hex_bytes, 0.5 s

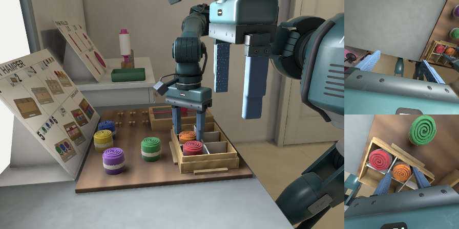R 36 285 641, 0 100 -1, -79 1 62, 60. L 83 103 356, 0 100 0, -13 0 99, 110. Base. Camera 357, -1 34 94, 100 3 0

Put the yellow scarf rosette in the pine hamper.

8CA9525A97E57EBAC6609800800800800800800000800800800
